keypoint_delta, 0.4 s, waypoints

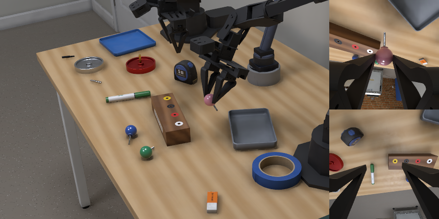R -25 609 1404, -4 100 2, 26 3 -97, 66. L 60 674 1209, -41 87 -25, 55 2 -83, 30. Camera 1516, -4 50 86, 100 8 0

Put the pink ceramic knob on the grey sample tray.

R500500500500501500500500500 L519516470568528559575528539
